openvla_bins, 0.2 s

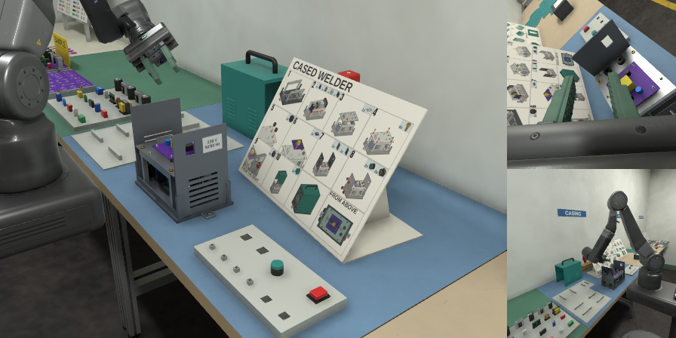R -191 -209 1073, 45 70 -55, -82 57 5, 35. Base. Camera 1339, 0 -90 -44

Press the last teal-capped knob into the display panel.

147 142 100 149 130 136 82 128 128 128
